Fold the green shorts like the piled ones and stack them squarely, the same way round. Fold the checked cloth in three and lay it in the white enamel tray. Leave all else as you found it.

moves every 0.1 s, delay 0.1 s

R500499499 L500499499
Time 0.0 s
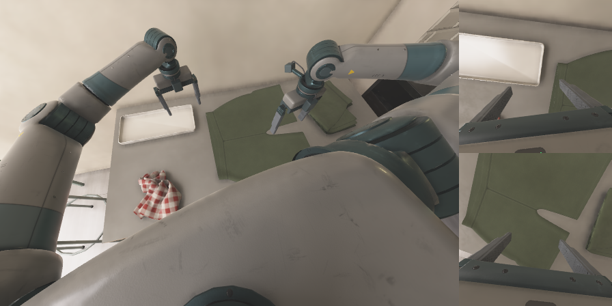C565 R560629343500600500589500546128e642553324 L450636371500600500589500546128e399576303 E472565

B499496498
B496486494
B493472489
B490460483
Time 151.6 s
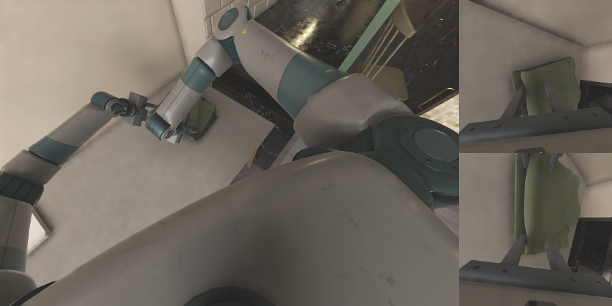C565 R455655361511581557541444572051e508558363 L412656380522582552534443575049e367593265 E472565

R501498498 L500498498e499496502
R499499495 L499498495500500500503
R498499492 L497498491
R496498488 L496498488
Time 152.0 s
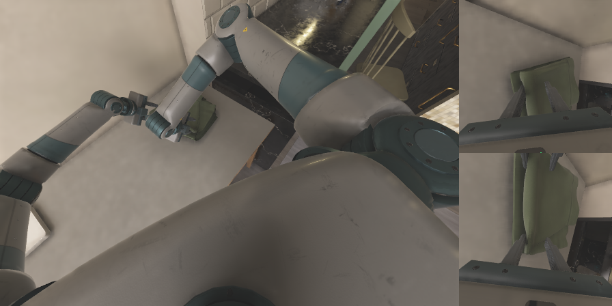C565 R455655361511581557541444572051e508557363 L412656380522582552534443575052e366591265 E472565

R493498483 L493497482
R491497478 L492497478
R490496475 L490496475
R490495474 L490495474
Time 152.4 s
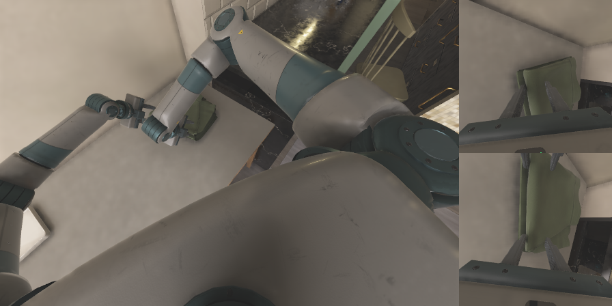C565 R453654356511581557541444572051e504558361 L409655375522582552534443575052e363591261 E472565

R490493474499500501500 L490493474498500501500
R490491475 L490491475
R490488476498500501500 L491488476497500501500
R491486477498500501500 L491485477
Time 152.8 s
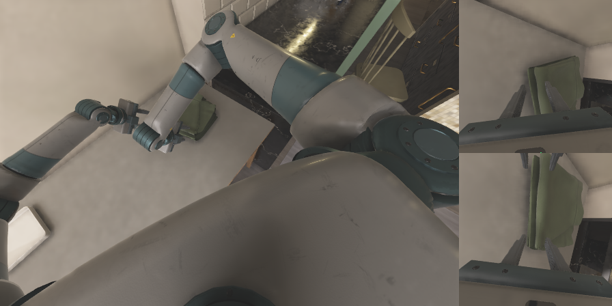C565 R449653348511582556542445572051e499558358 L406653367521583551535444575052e359590254 E472565

R492483478497500501500 L492483479497500501500
R492482479 L492481480
R493479482498499501500 L494479482498501501500
R494478484498499501500 L493477483498500501500e490483492
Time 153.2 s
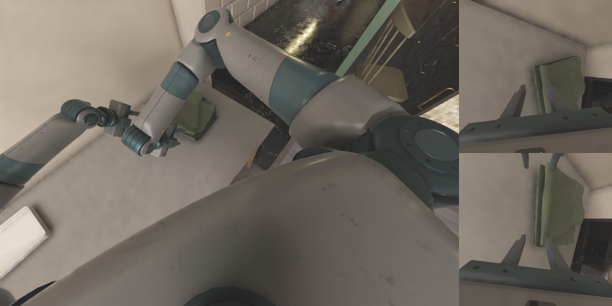C565 R446648340510583554542447574051e495556356 L403648360520585549535447577052e355586248 E472565

R495476485 L495476485498500501500
R495475485498500501500 L495475486498500501500
R495475486 L496475487498500501500
R495475487498500501500e493481496 L495474487498500501500
